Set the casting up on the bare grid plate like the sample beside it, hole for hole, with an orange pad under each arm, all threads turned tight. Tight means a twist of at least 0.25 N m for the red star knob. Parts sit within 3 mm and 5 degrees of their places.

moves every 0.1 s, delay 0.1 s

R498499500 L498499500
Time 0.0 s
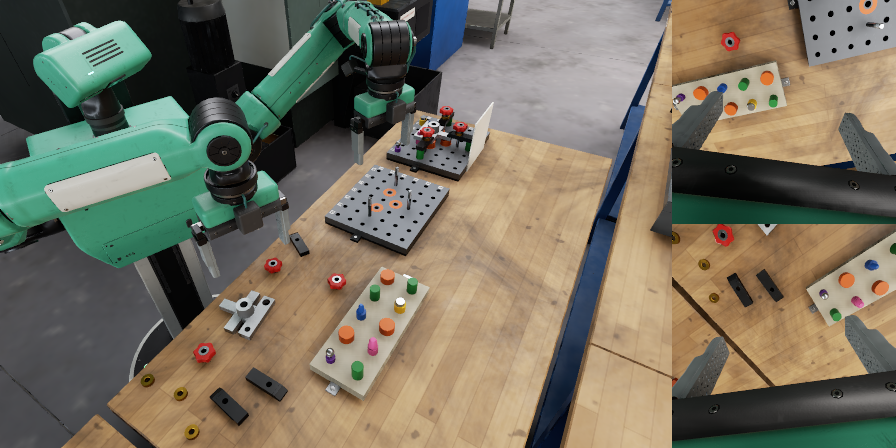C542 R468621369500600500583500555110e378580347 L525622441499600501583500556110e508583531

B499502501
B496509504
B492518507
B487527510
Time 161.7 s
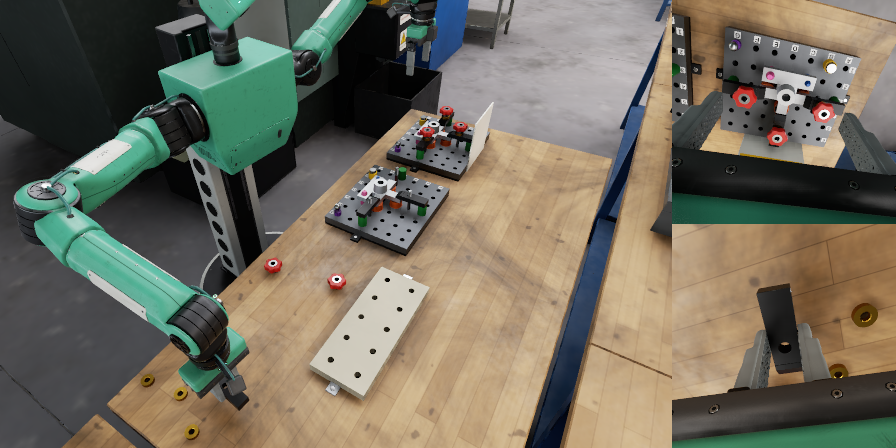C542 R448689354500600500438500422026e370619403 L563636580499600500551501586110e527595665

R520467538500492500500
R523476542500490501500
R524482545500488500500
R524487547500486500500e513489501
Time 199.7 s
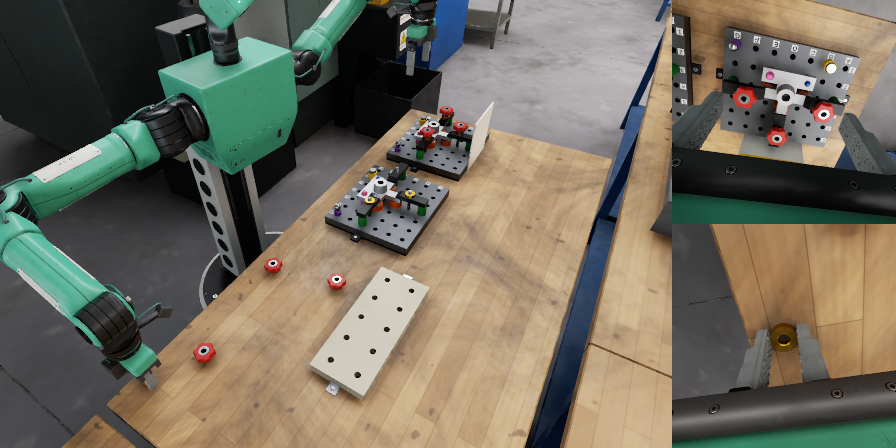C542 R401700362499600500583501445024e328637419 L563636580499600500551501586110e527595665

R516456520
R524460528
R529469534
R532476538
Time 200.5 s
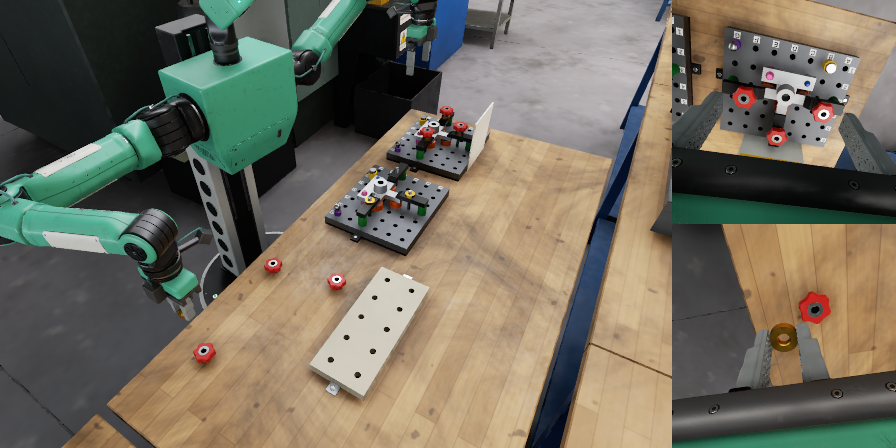C542 R426676388499600500583501445024e339630413 L563636580499600500551501586110e527595665

R536495542
R536498543
R536499542
R536499541e539484489
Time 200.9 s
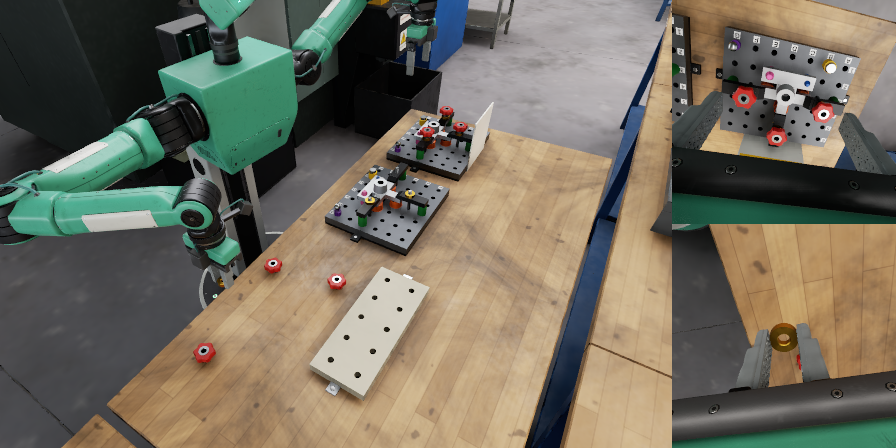C542 R443674406499600500583501445024e353625407 L563636580499600500551501586110e527595665

R536499542
R536499542
R536499542
R536499542e551485497
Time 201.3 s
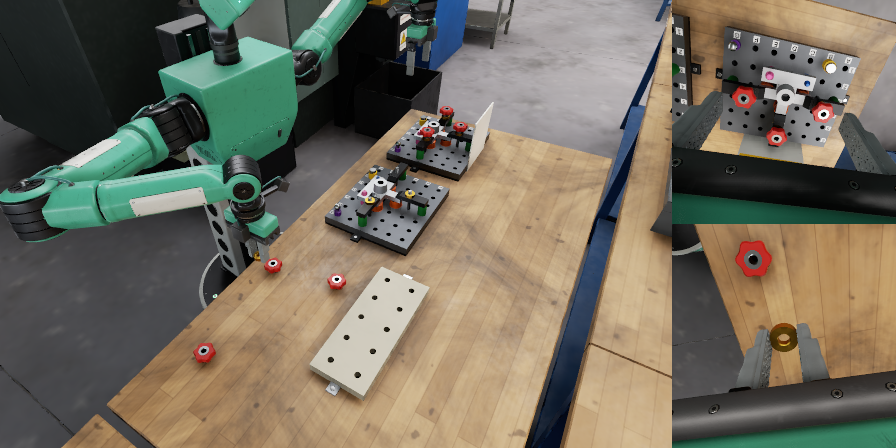C542 R460675424499600500583501445024e373619402 L563636580499600500551501586110e527595665

R536499542e553485500
R536499542e555488503
R535499541e554490506
R535499541e554491509
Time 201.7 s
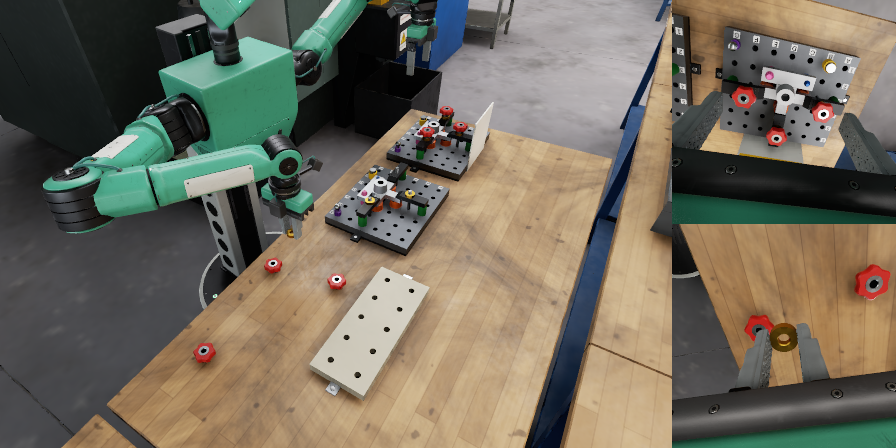C542 R477674442499600500583501445024e397612403 L563636580499600500551501586110e527595665

R535499541e554491513
R535499541
R535499541
R535499541
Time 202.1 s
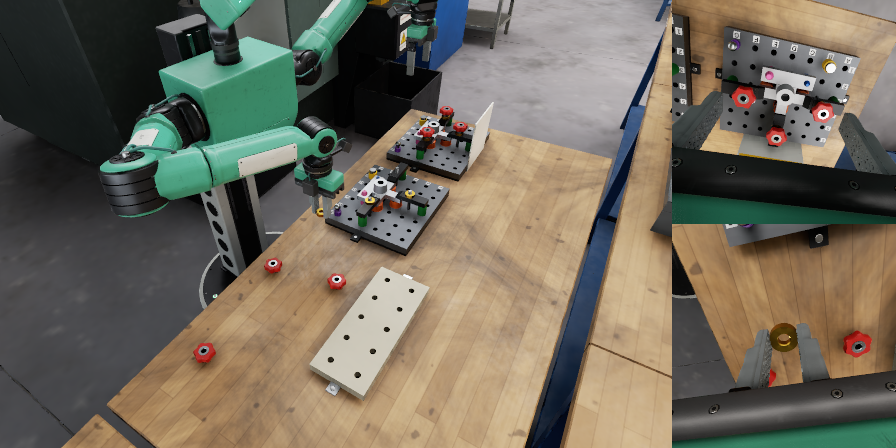C542 R494674460499600500583501445024e421609409 L563636580499600500551501586110e527595665

R535499542500499499500
R535499542e548495529
R535499541
R535499541
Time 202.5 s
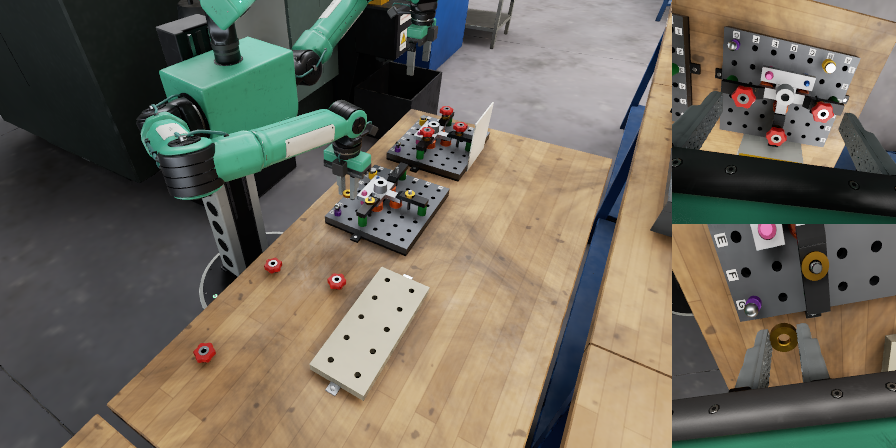C542 R511674478499600500584500445024e443607421 L563636580499600500551501586110e527595665

R534499540
R535499540
R535499541
R535499541
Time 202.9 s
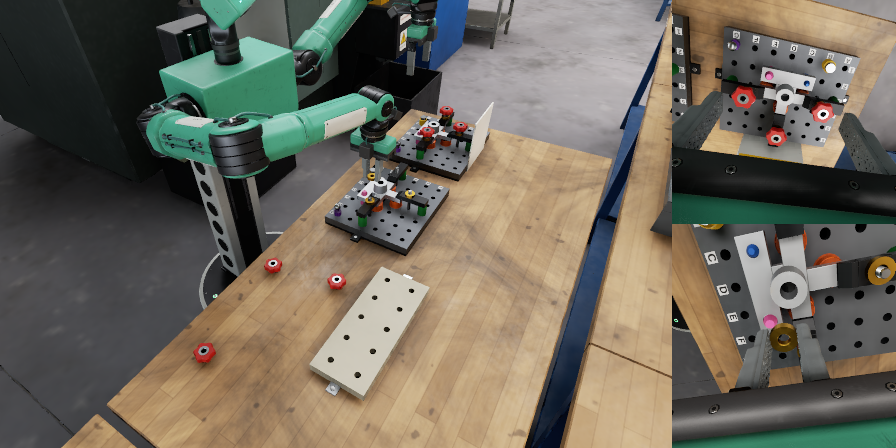C542 R528674495499600500584501445024e461609436 L563636580499600500551501586110e527595665

R533500539
R526504531e525506536
R518508521e517506526
R509509510
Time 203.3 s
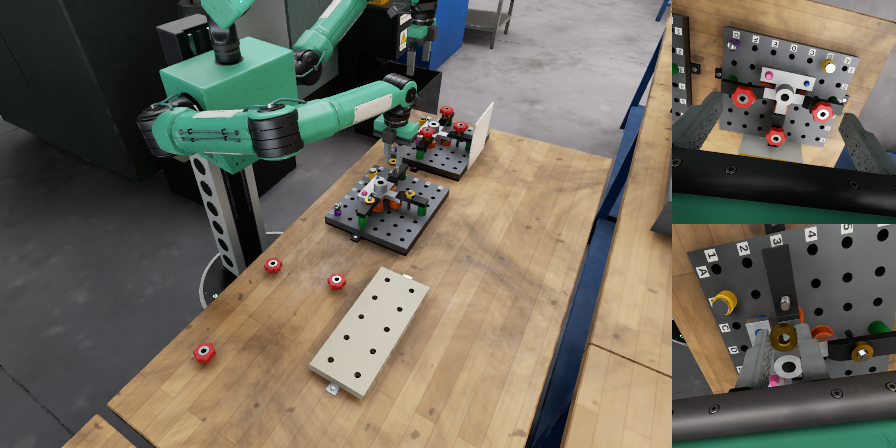C542 R542676511499600500584501445024e472611451 L563637580498600500551501586110e527595665

R502507503
R499503499
hold
hold
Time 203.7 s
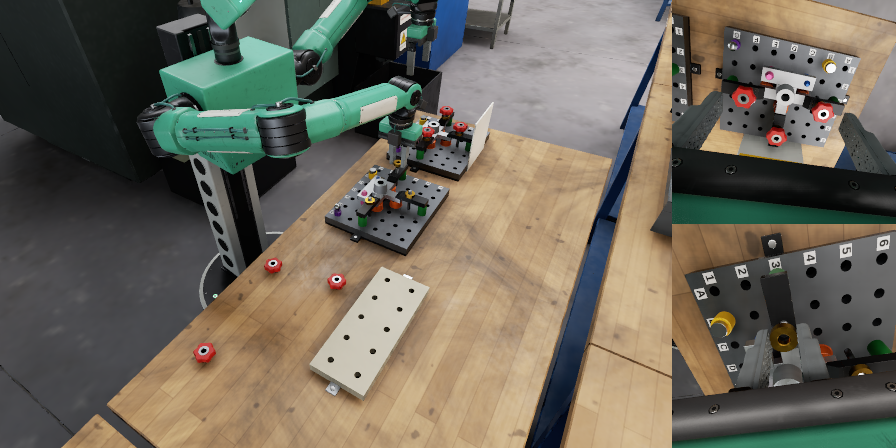C542 R544679512500600500584500445024e473612452 L563636580499600500551501586110e527595665

hold
hold
hold
R497499499
hold
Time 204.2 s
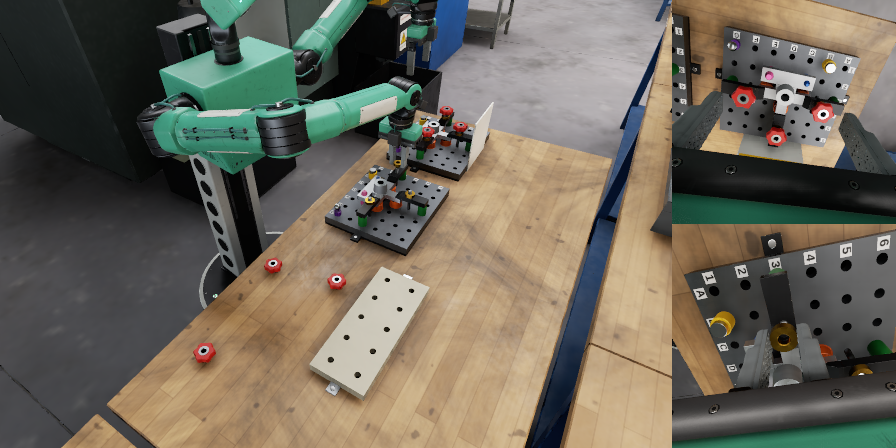C542 R543679512500600500584500445024e473612452 L563636580498600500551501586110e527595665

R498498499
hold
R498499499
hold
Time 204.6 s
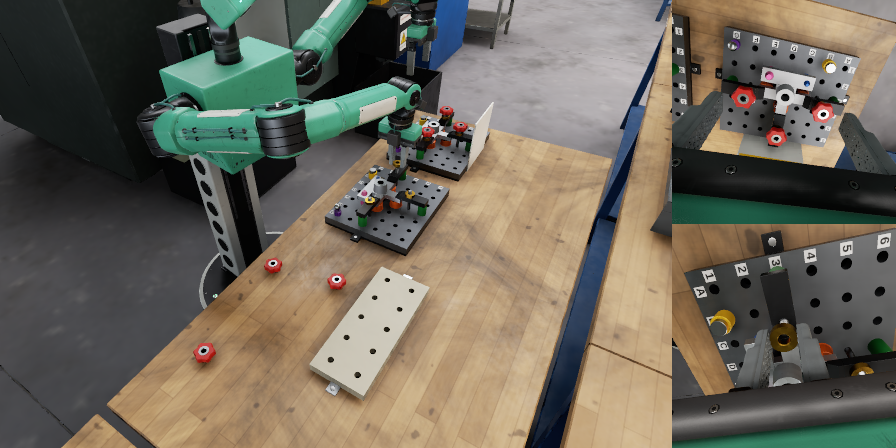C542 R543679512500600500584500445024e473612451 L563636580498600500551501586110e527595665

R498501500
R499504500
R499505500
R498505500
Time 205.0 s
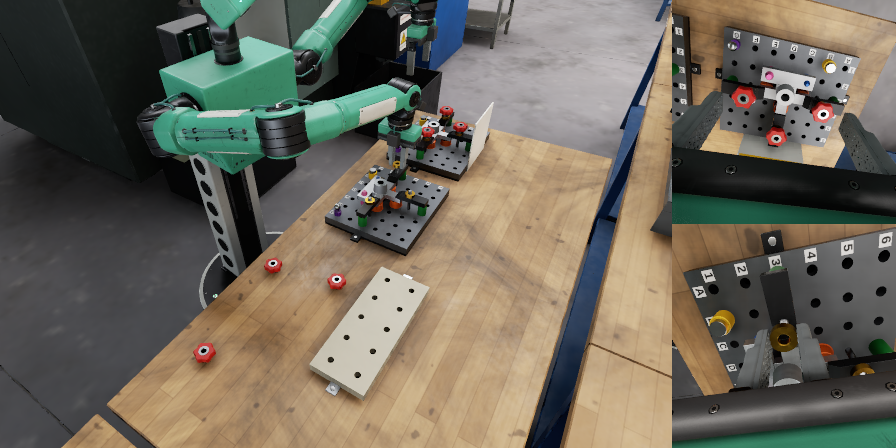C542 R543680512500600500584500445024e473613451 L563636580498600500551501586110e527595665

R498506500
R499507500
R499507500
R498507500
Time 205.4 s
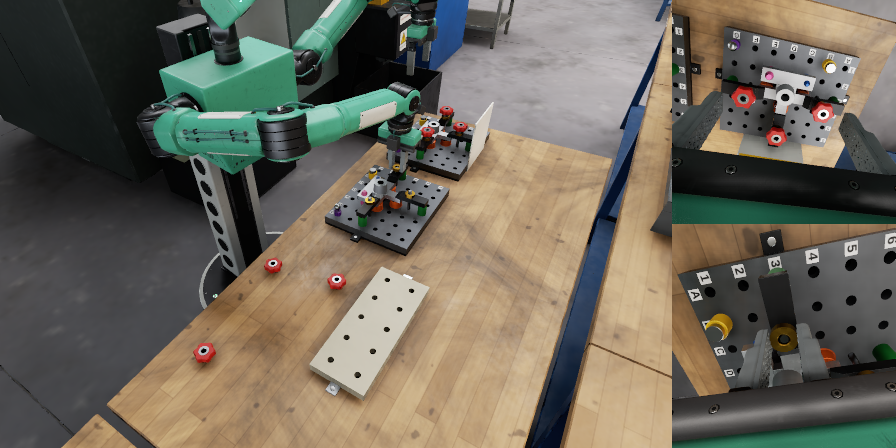C542 R543683512500600500584500445024e474615451 L563636580498600500551501586110e527595665

R498504500
hold
hold
R499499500500500500511
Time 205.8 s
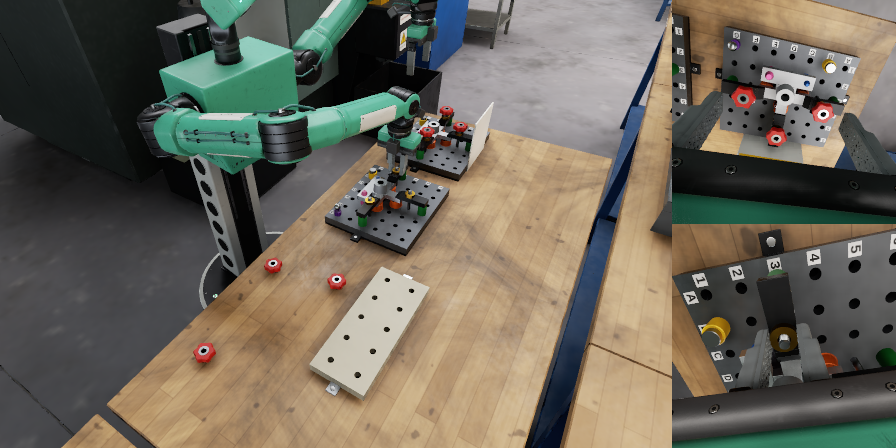C542 R543685512500600500584500445024e474616451 L563636580498600500551501586110e527595665

hold
hold
hold
R498494499
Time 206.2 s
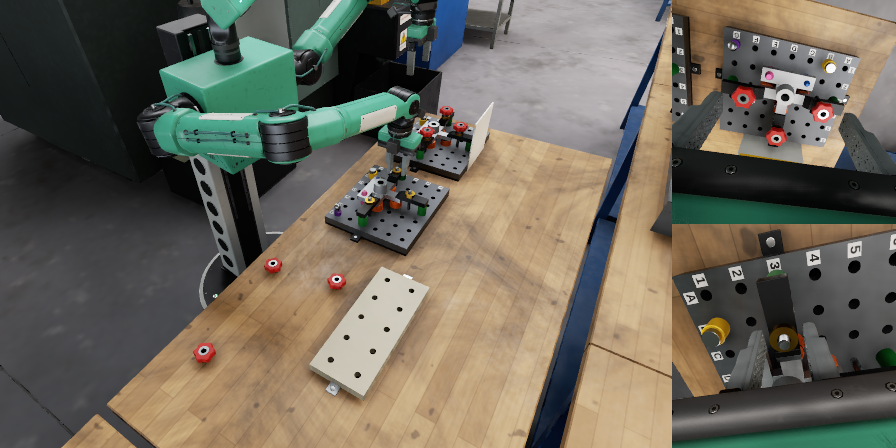C542 R543685512500600500584500445035e474616451 L563636580498600500551501586110e527595665

R498483499
R495478493500500500507
R490482480500499500500
R484490467500497500512
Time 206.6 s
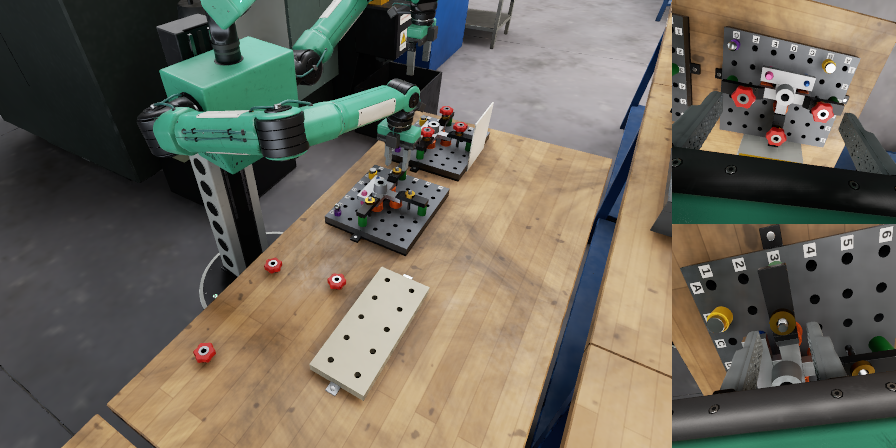C542 R541678508500600500584500446042e471612448 L563636580498600500551501586110e527595665

R479495457500494500500
R477498452500491500511
R476499451500489500500
R476499451500487500506e469501466
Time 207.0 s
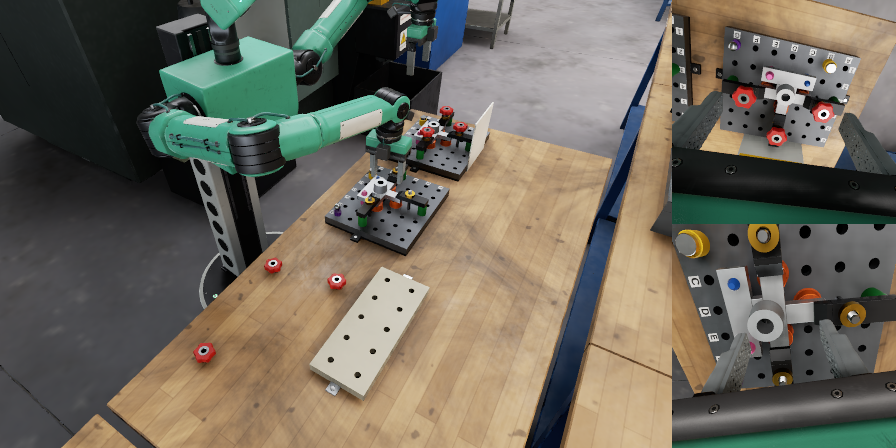C542 R531677488500600500590500457065e458612431 L563636580498600500551501586110e527595665

R476499450500487500500e467501468
R476499450500487501500e467504470
R476500451500487501500e466505472
R477500450500487500500
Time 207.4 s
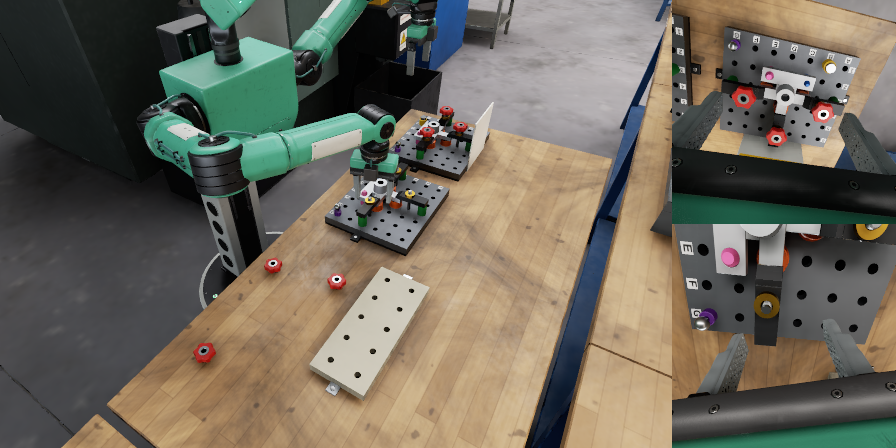C542 R520677466500600500597500476071e442613418 L563636580498600500551501586110e527595665

R476500450500487500500
R476500451499488500500
R476502452499488500500
R477506452500488500500
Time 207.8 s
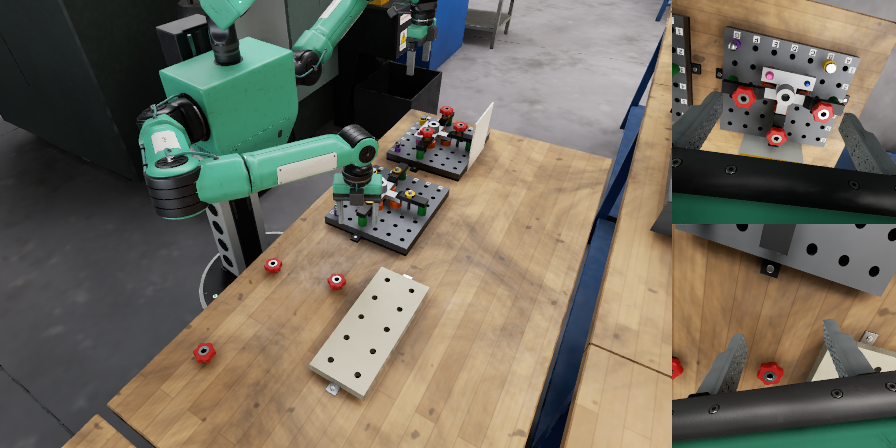C542 R510678445500600500600500495071e424616408 L563636580498600500551501586110e527595665

R477510452500488501500e466509485
R479517455500489501500e471511488
R482525461500492500500e476515490
R486530471500496500500e483515493
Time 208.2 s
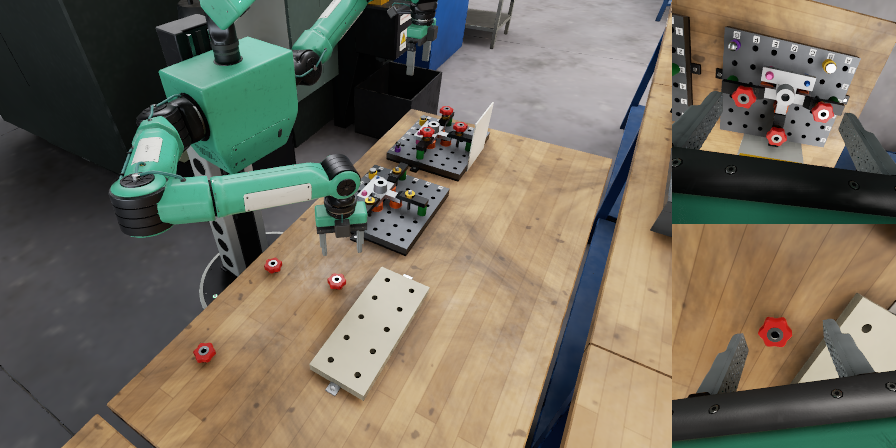C542 R500686426499600501599501511071e411621403 L563636580498600500551501586110e527595665

R492527484
R497519495
R498508499499500500500
hold
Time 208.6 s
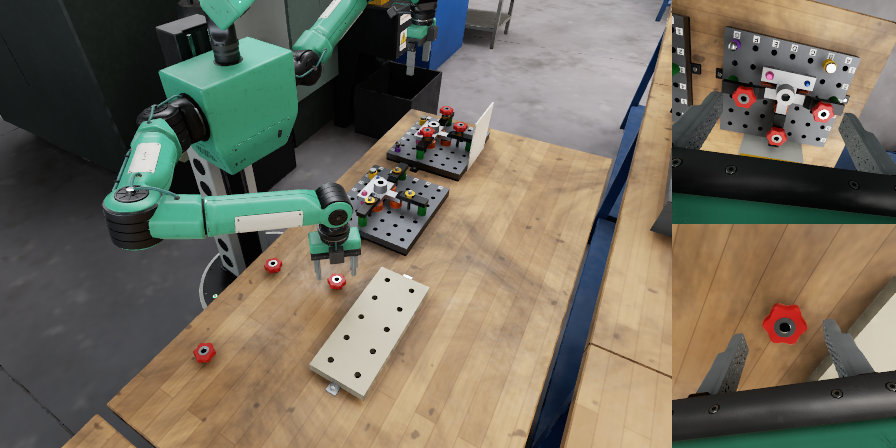C542 R498695422499600500599501513071e408625402 L563636580498600500551501586110e527595665

hold
hold
R500505500500501499500
R500511500500501499487
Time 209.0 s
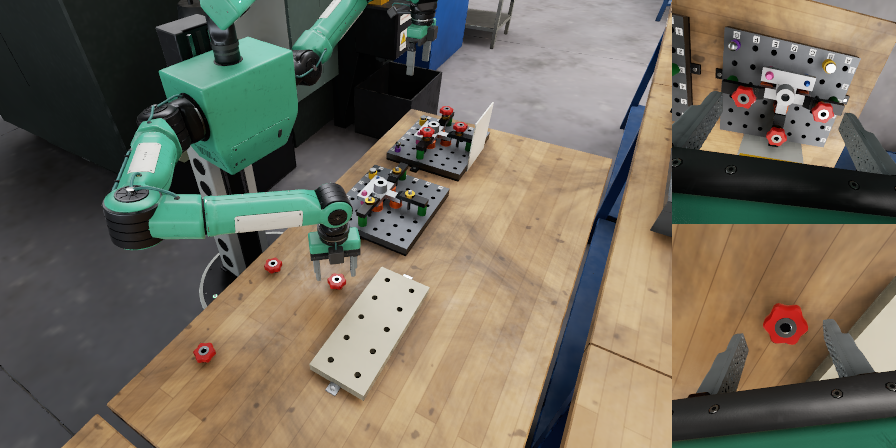C542 R498695422500600500599500512071e408626402 L563636580499600500551501586110e527595665

R499515500
R499514500
R499510501
R499505501
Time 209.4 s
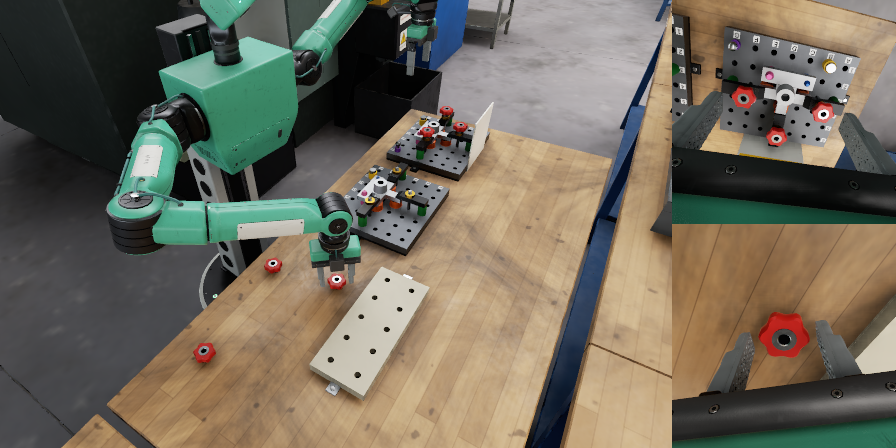C542 R498701422500600500599500512058e409629402 L563636580498600500551501586110e527595665

hold
R498500500
R498500500500501500460
R499499500500501500460
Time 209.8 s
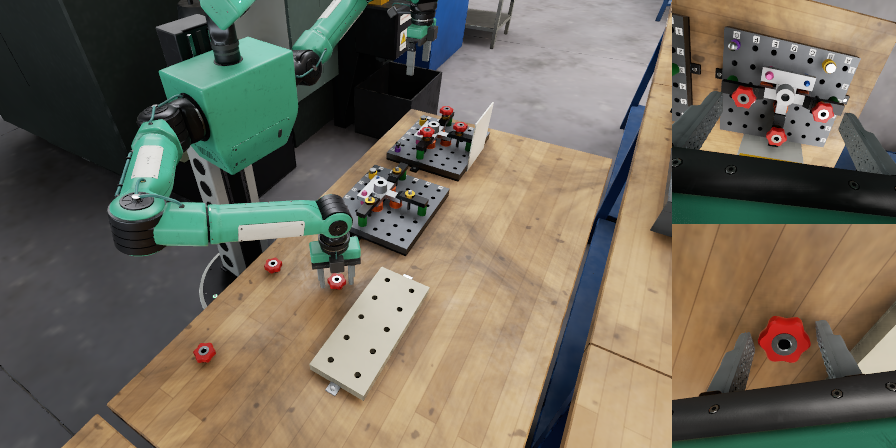C542 R498702422500600500599500511057e409629402 L563636580499600500551501586110e527595665

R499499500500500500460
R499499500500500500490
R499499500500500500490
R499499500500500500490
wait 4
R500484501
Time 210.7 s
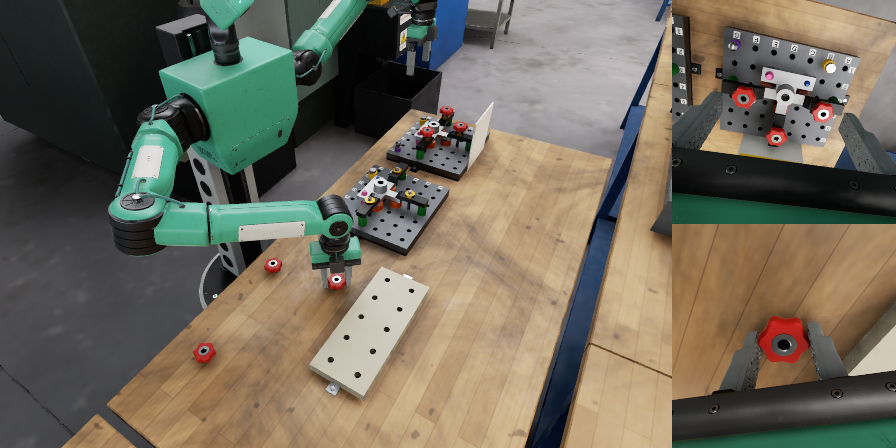C542 R498702422499600500599501511044e409629402 L563636580498600500551501586110e527595665

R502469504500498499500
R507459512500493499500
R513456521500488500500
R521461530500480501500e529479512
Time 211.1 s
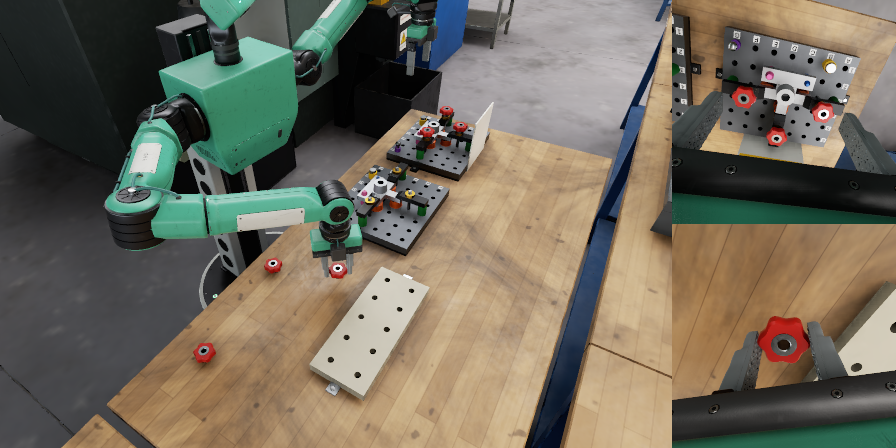C542 R501688425500600500598500518044e412622403 L563636580499600500551501586110e527595665

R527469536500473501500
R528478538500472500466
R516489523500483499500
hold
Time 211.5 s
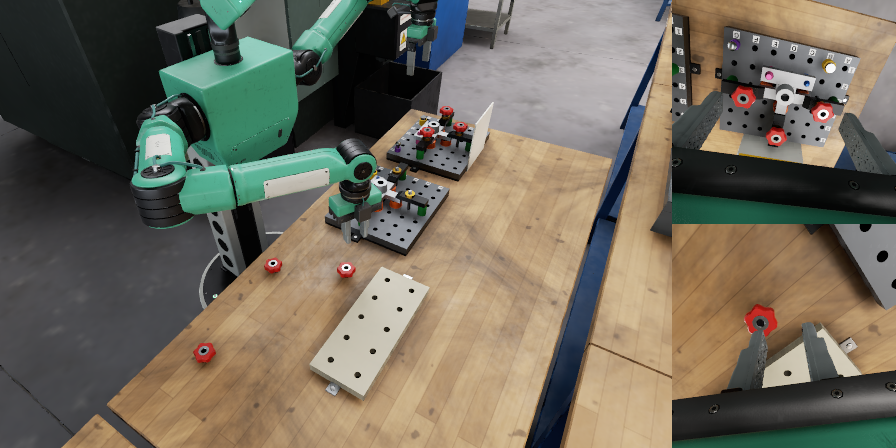C542 R513677440499600500585501553019e426617408 L563637580498600500551501586110e527595665

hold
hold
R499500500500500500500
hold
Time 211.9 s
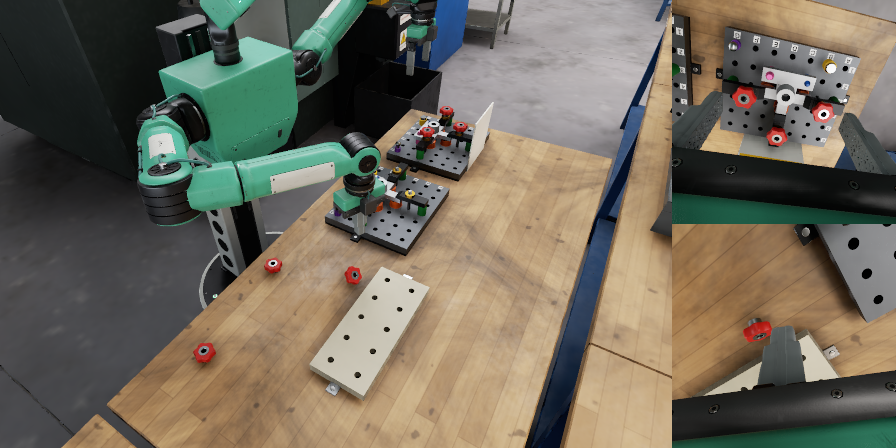C542 R513676440500600500584500554000e426617408 L563636580499600500551501586110e527595665

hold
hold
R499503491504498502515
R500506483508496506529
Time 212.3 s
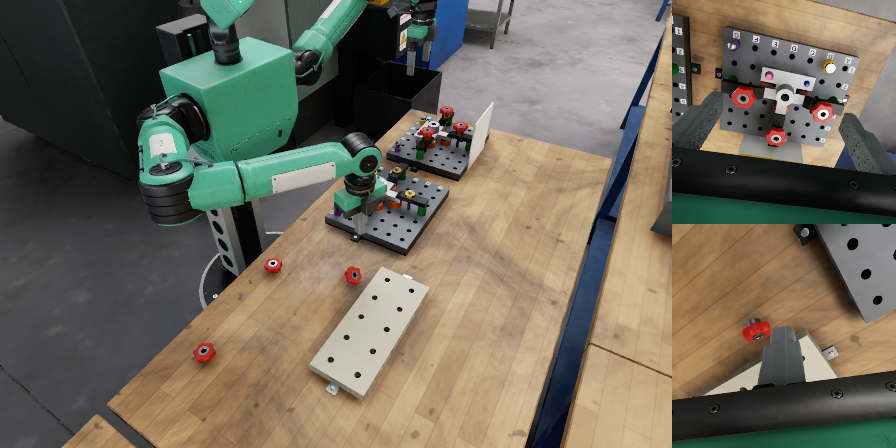C542 R513676440500600500584500555000e426618408 L563636580498600500551501586110e527595665

R500509480513494510500
R499509482517492513515
R497510484518491516500
R497511484518490516515
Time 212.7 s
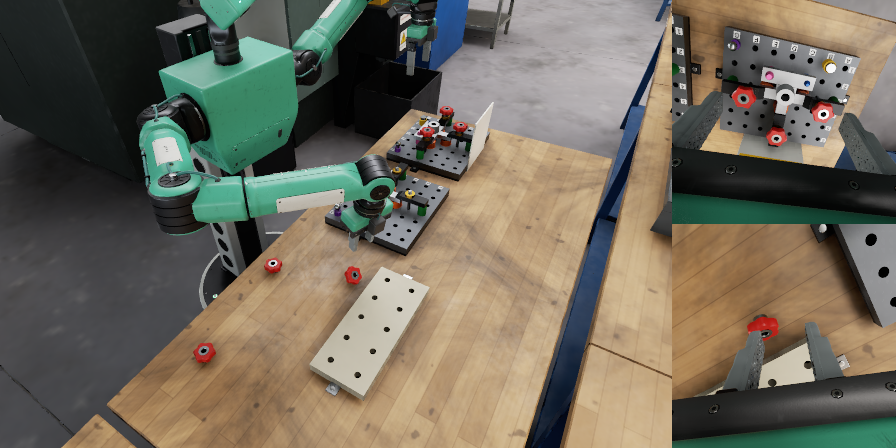C542 R513681431482596522578500563044e432626410 L563636580499600500551501586110e527595665

R497513486517490517500e532518518
R496514488515491517508e538511523
R497512491511493513500e530511521
R497510495507495509500e523506518
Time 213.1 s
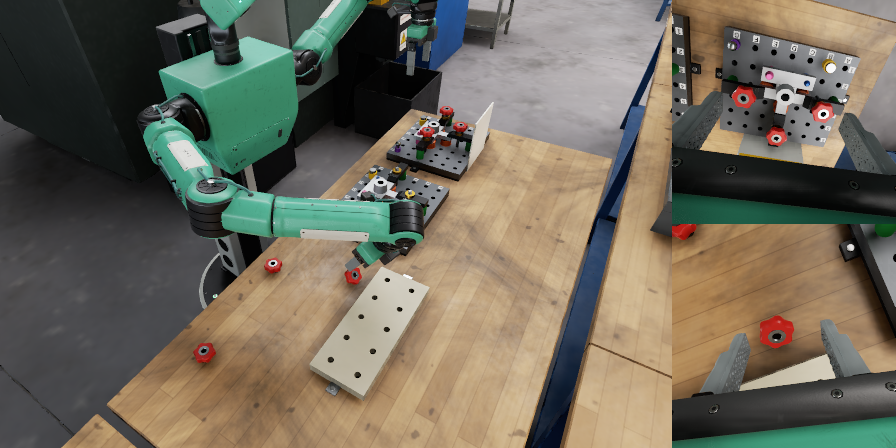C542 R512687425456580541568501573067e445633417 L563637580499600500551501586110e527595665

R496509497505496507500e524493519
R496509498505497507500e528486524
R498508496505497506500e529487529
R499511496502498503500e524499521
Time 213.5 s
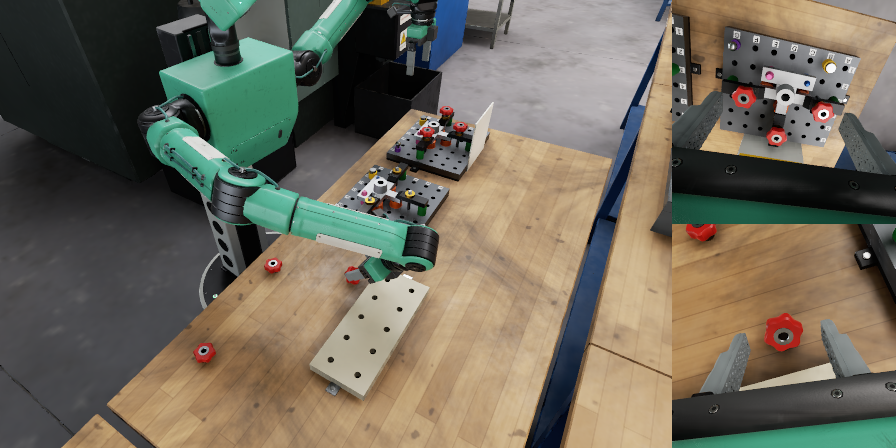C542 R511691424445570546564500577067e456628426 L563636580499600500551501586110e527595665

R499513497500499501500e513508512
R498510498e507509506
R498503499500500500500
hold
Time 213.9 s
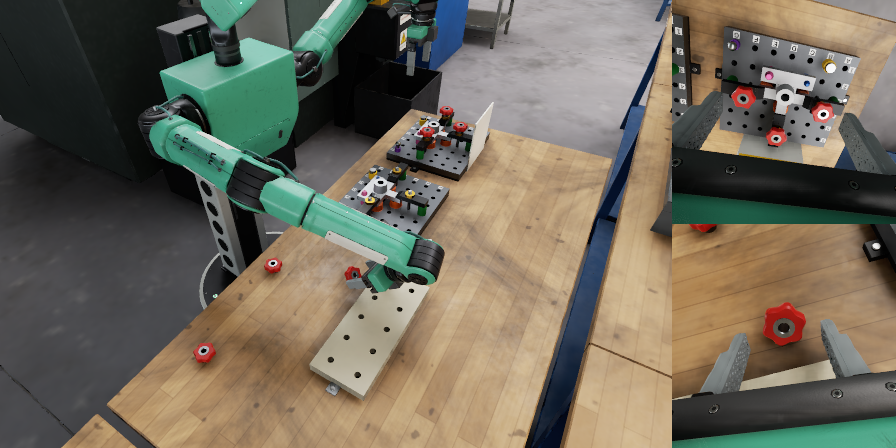C542 R511696423443568546563501578067e459629429 L563636580499600500551501586110e527595665

hold
hold
R497500500500500501491
R494502503497502504500
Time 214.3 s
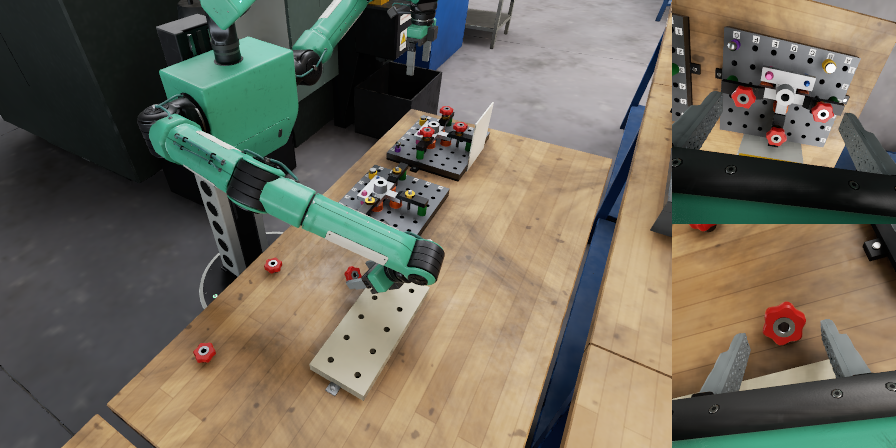C542 R511696423443568546563501578067e459630429 L563636580498600500551501586110e527595665

R492505506494504506500e497505498
R491506506495503504500e495504495
R491507505e496503495
R493505504
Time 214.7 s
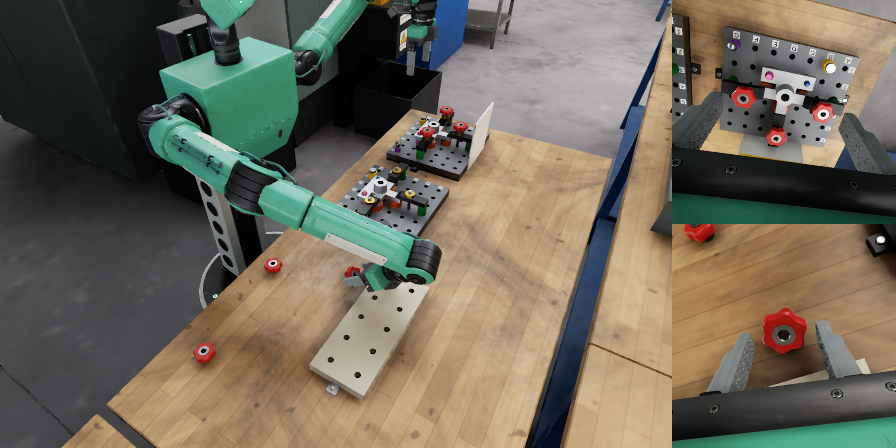C542 R509698425440567544565509575058e457630427 L563636580498600500551501586110e527595665

R494504503
R496502502
R497501501
hold
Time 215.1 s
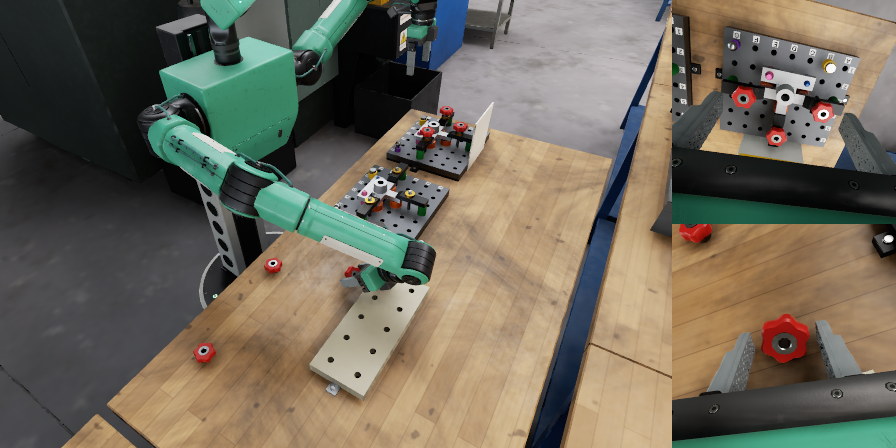C542 R507700426440567544565509575058e456629425 L563636580498600500551501586110e527595665

R498500500
R498500500500500500460
R498499500500500500460
R499499500500500500460
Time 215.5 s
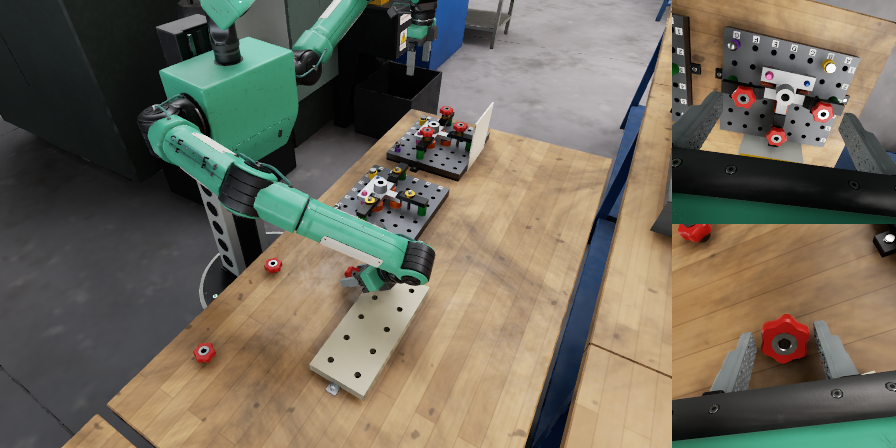C542 R507700426440567544565509575044e456629425 L563636580498600500551501586110e527595665

R499499500500500500490
R498499501500500500490
R498499500500500500490
hold
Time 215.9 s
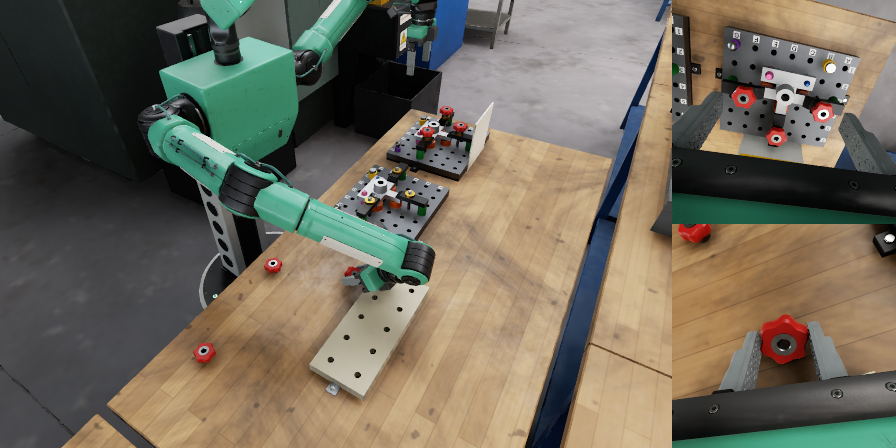C542 R507700426440567544565510575044e456630425 L563636580498600500551501586110e527595665

hold
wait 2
R499485501
R499471502500500499500
R499460508498497496500
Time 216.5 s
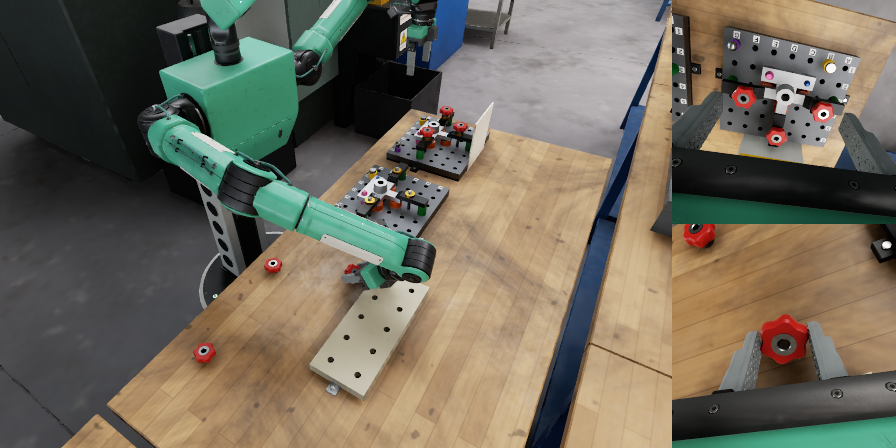C542 R507695427440567544565509575044e454626425 L563636580498600500551501586110e527595665

R500457515496494493500e492462500
R503462522494489488500e491456504
R506470529492485484500
R507478534492483482500
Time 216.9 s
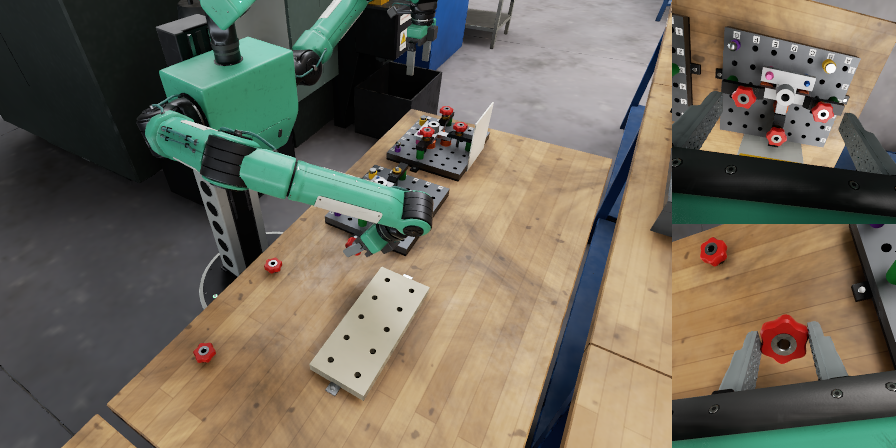C542 R509679436447580527554507584044e449607426 L563636580498600500551501586110e527595665

R508483537493483481500
R509488539495483480500e490472507
R509491540496484479500e492475508
R509494542497484479500e493480507
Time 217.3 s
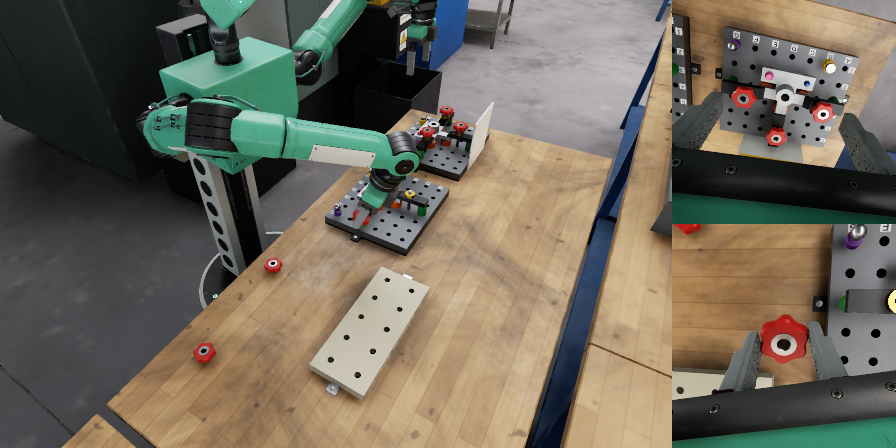C542 R514673453469595507532504595044e445593429 L563636580498600500551501586110e527595665

R510496544498483479500e495484506
R510498545500485481500e499489507
R509500544501487484500e503493508
R506506534501492490500
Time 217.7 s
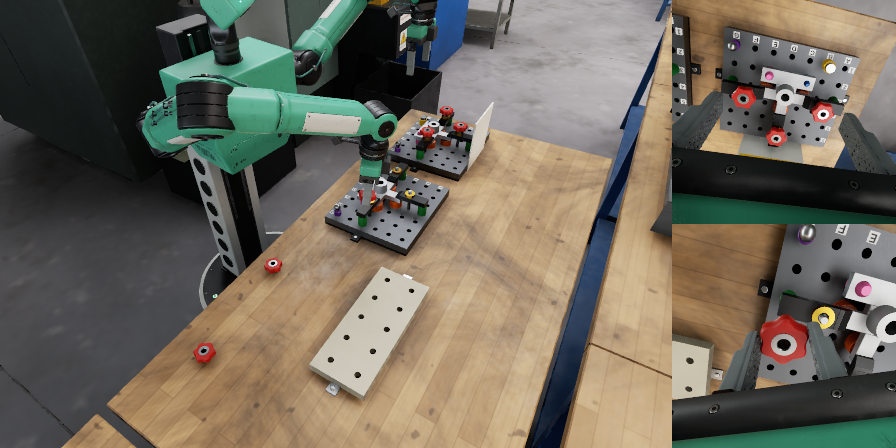C542 R520673472496600500509500600044e444587432 L563636580498600500551501586110e527595665

R502510520500497496500
R500509509
R499505502
hold
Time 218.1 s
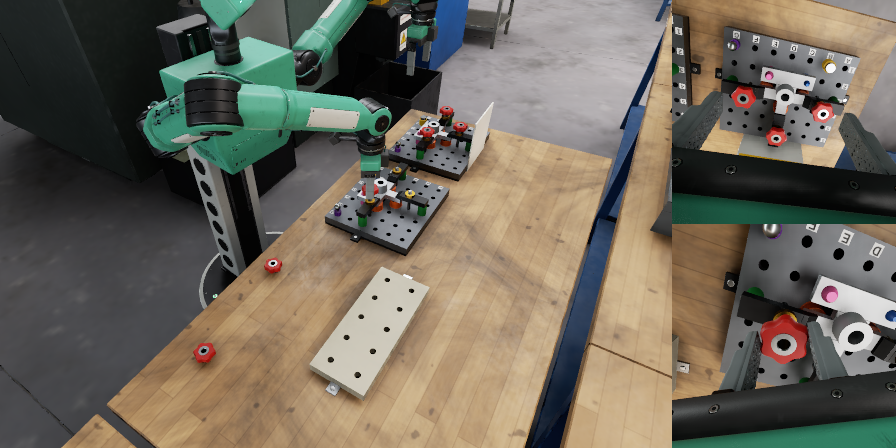C542 R521677478500600500507500600044e446588434 L563636580498600500551501586110e527595665

hold
hold
R499502499
R499505499
R499505500
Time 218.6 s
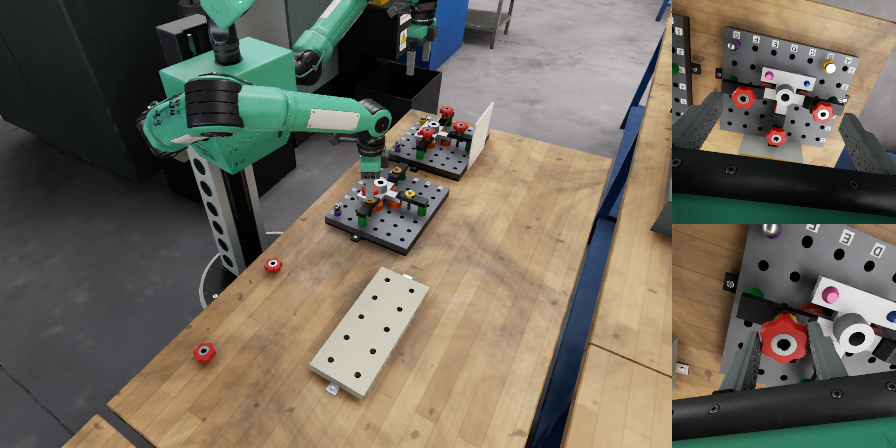C542 R521678478499600500507500600044e447589434 L563636580499600500551501586110e527595665

R499503500
R499503500
R499503500500504499500
R499502499500523499500e501493506
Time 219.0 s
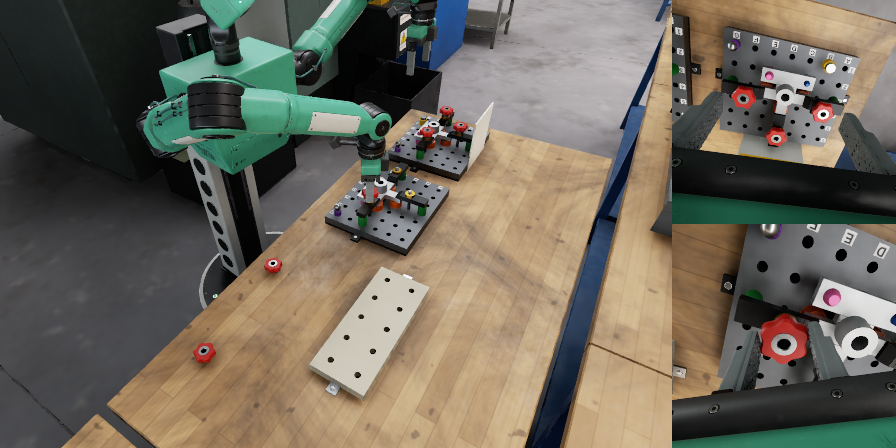C542 R521679478499600500507500600044e447589434 L563636580499600500551501586110e527595665

R499502499500544499500
R499502499500554500500e502484515
R499502499500555500500
R499502499500555499500e502482520
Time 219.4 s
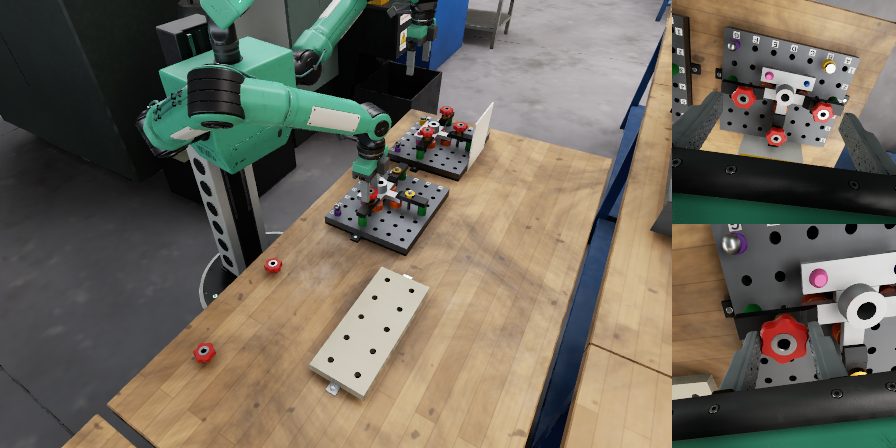C542 R521679478500600500566500575044e447582439 L563636580499600500551501586110e527595665

R499502499500556499500
R499502499500555500500e503483523
R499502499500556500500e503487519
R499502499500556500500e502497507
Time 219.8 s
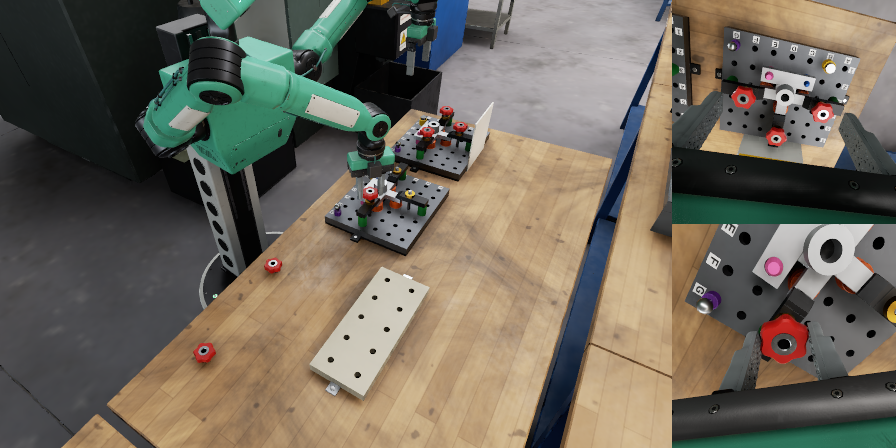C542 R521679478500600500600500502044e448575448 L563636580499600500551501586110e527595664

R499502498500556500500e502501502
R499502499500556500500e502500502
R499502499500556500500e502501501
R498502499500556500500e502502501
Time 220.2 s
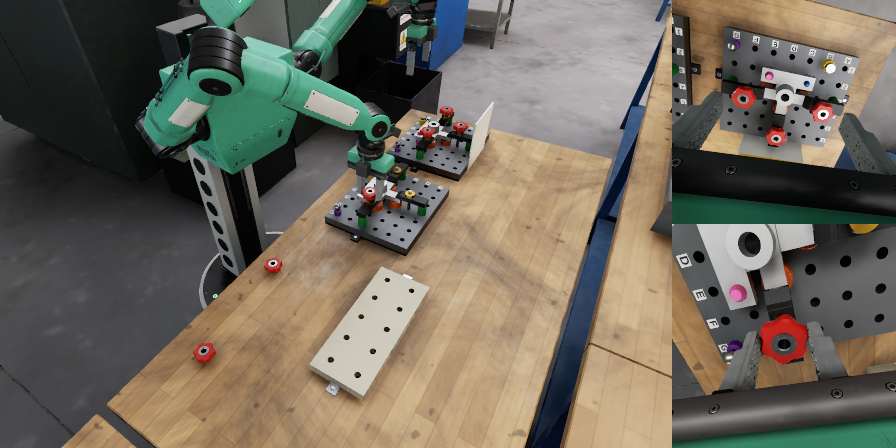C542 R521679478500600500568500427044e448574449 L563636580499600500551501586110e527595664

R498502499500556500500e502500503
R498502499500556500500e503501501
R498502499500556500500e503503500
R498502499500555500500e503503500
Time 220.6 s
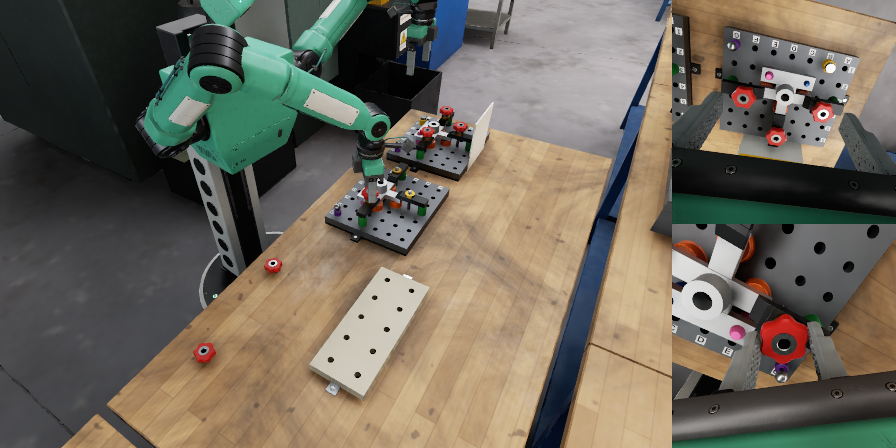C542 R521679478500600500491500400044e448574449 L563636580498600500551501586110e527595665

R498502499500555500500e503502501
R498502499500555500500e503500503
R498502499500556500500e502502501
R499502499500556500500e502503500
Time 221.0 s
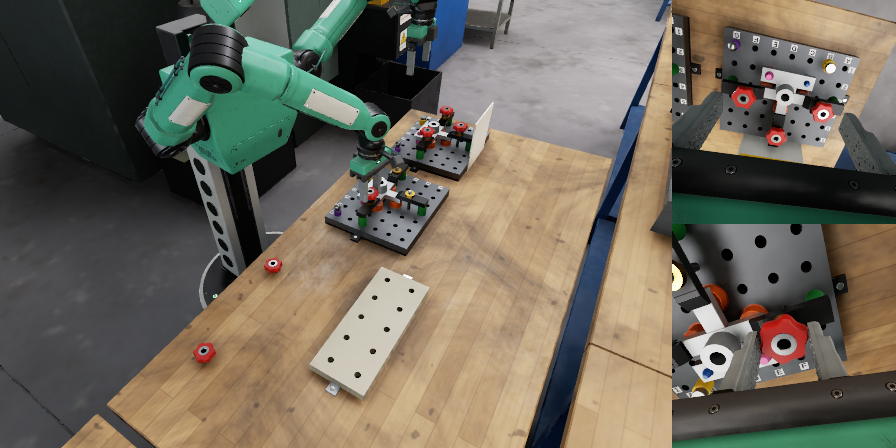C542 R521679478500600500420500440044e448573450 L563636580499600500551501586110e527595665

R499501499501556500500e502502500
R499501499501556500500e502501500
R499501499500555500500e502498505
R499501499500550500500
